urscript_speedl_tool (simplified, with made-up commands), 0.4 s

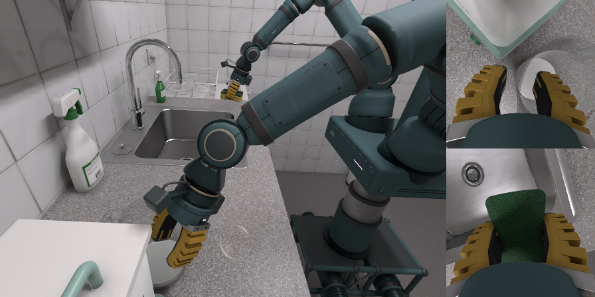R 54 338 1056, -33 94 8, 23 0 97, 48. L -73 342 253, -43 86 -27, -63 -7 77, 36. Camera 1376, 2 52 86, 100 -4 0

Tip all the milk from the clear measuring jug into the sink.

right: speedl(in_tool([0.000, 0.000, 0.000, 0.00, 0.00, 0.00]), a=5)
right: rq_move(124)
left: speedl(in_tool([0.000, -0.001, 0.001, 0.00, 0.00, 0.00]), a=5)
left: rq_move(255)
